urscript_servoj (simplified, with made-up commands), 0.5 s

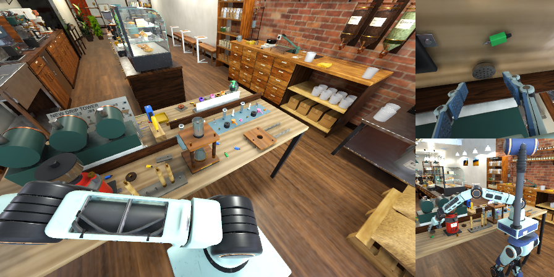R joints -59 69 -8 58 -45 29 81, 581 577 68, 65 16 -74, -23 97 0, 77. Torso joints 384. Base. Head -32 45. Camera -11 92 723, 60 -37 -71, -52 -85 0
servoj([-1.0363, 1.2058, -0.1480, 1.0109, -0.7905, 0.5132, 1.4098])
rq_move(112)
set_torso([0.384])
set_base([0.000, 0.000, 0.0000])
set_head([-0.5513, 0.7838])

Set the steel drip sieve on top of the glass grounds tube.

servoj([-0.9678, 1.3561, -0.0980, 0.7928, -0.7658, 0.5475, 1.3106])
set_base([0.000, 0.000, -0.0001])
